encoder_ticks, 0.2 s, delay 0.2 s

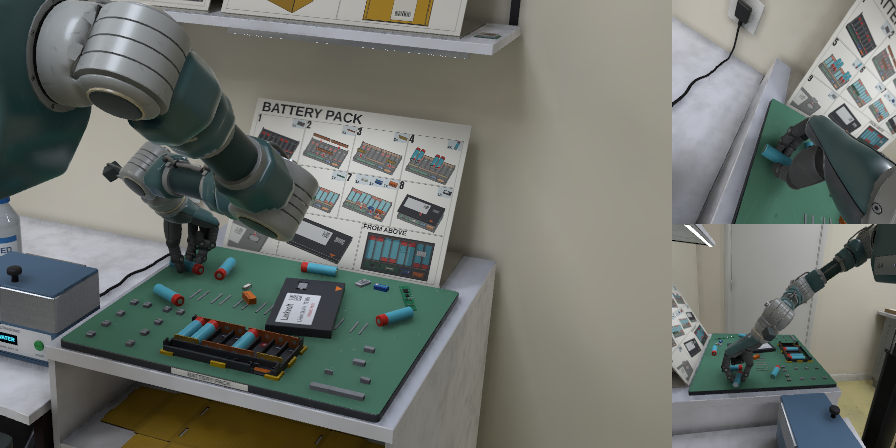R joints 49 11 -79 79 14 -78 83, 568 71 27, -1 0 -100, 98 -19 -1, 13, tips 15 33 124, 24 62 126, 6 62 125, -10 40 60, -21 40 54. Torso joints 835. Base. Camera -780 -726 677, 88 34 -34, 37 -93 4
2611,2168,1147,2944,2207,1165,2993,13,15,33,124,24,62,126,6,62,125,-10,40,60,-21,40,54,835,0,0,2048

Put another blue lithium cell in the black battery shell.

2633,2204,1152,3022,2237,1134,2969,0,16,47,120,23,54,123,5,54,122,-10,41,58,-21,41,52,835,0,0,2048
